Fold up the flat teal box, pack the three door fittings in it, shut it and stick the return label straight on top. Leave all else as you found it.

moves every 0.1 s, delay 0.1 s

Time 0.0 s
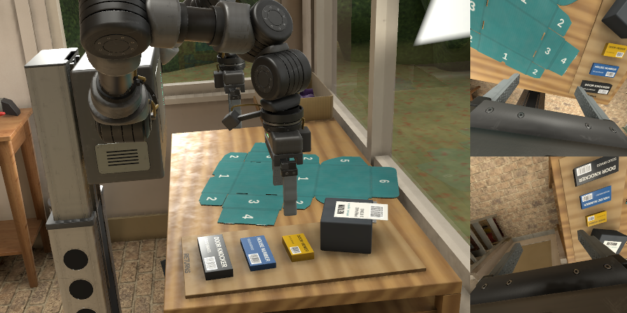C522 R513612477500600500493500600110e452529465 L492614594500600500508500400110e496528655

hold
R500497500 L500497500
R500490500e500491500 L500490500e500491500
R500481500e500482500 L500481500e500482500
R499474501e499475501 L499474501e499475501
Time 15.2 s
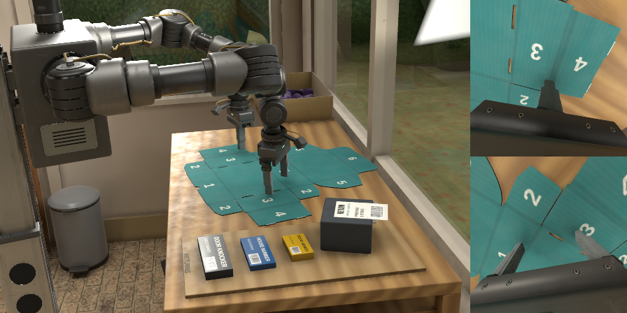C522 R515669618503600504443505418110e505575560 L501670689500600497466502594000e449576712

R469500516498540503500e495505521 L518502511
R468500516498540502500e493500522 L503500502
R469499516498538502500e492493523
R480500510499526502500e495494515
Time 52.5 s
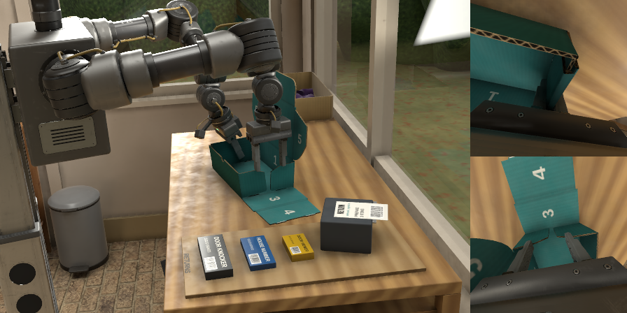C522 R513654610500600500407500463063e506561555 L494667665535593514463500593009e454568703

hold
hold
hold
L501503501
L501507501
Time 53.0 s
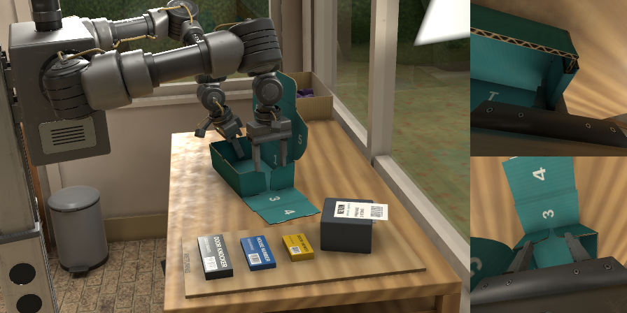C522 R513654610500600500407500463063e506560555 L494666665534593515463498593009e455567702

L501511501
L501512501
L502513501
L502517501
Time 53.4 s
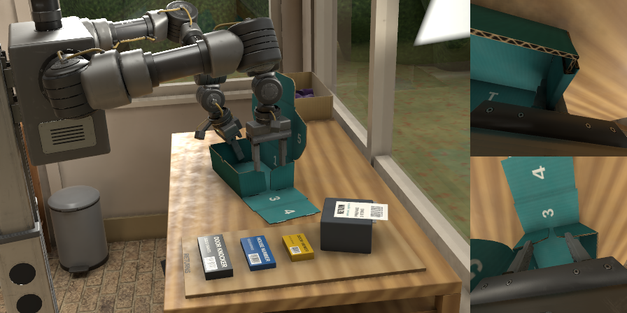C522 R513654611500600500407500463064e506561555 L494668665535593514463500593009e454569704

L502522501
L501525501
L501523501
hold
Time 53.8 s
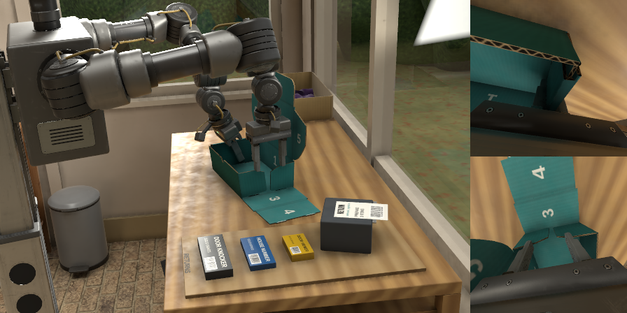C522 R513654611500600500407500463063e506561555 L493669665535593514463500593010e454571704

hold
R496502497499500501500 L502515501
R492491492499498501500 L502510501e502504498
R492485474500489501500 L502506501e502500497
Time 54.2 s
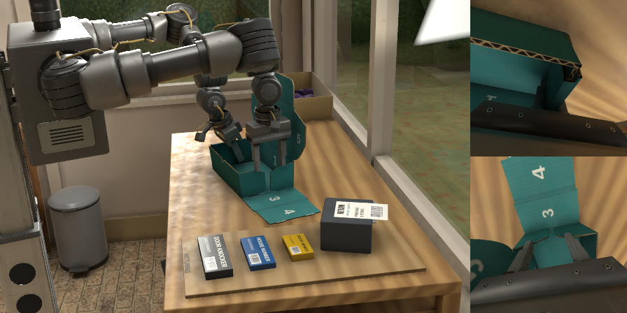C522 R512653610500600500407500463065e506560554 L493670665534593513464500593010e454571704

R499482456500478500460 L501502501501500499500
R504490442500468499460e501481446 L499501501501501499500
R507498441500464498460 L498501500
R510507447500462497460 L496501500501502499500
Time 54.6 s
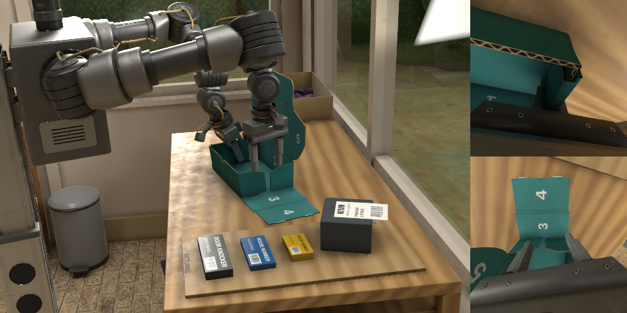C522 R512648593501600500423501436055e506553535 L493670665534593513464500593009e454570704

R513512455499462496460 L495501500
R516516459499461495467 L494502500500502499500
R517517462499461495500 L496502500500502499500
R518522469499460495500 L497502500
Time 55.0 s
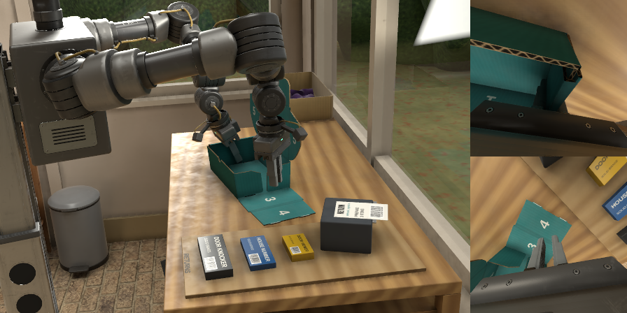C522 R516652577506600501458504409008e505554523 L492669665535593513466500594009e454570704

R518528478499460495500e499521479
R517535487498459495500e502528490 L499505500
R515536495497462495500e503529497 L500508500
R510525499498474496500e502520500
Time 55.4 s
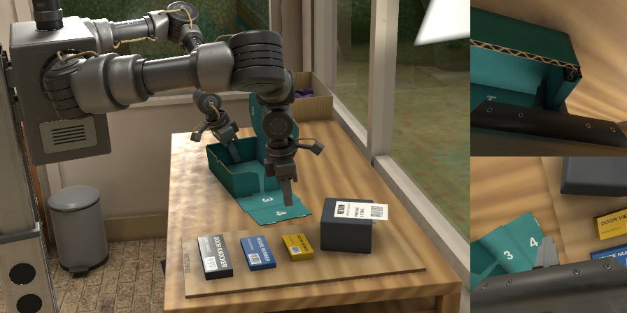C522 R524664567511599504517502402000e505563514 L491670664534593512467500594009e454570705

Re500510498 L500508500
hold
hold
R501500501
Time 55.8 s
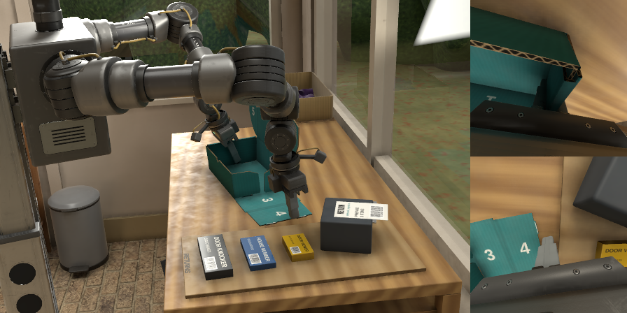C522 R525668567513599505533500406000e505566513 L491670664534593512467500594009e454570705

R501504501
R502510502
R502514502
R502513502499500500500
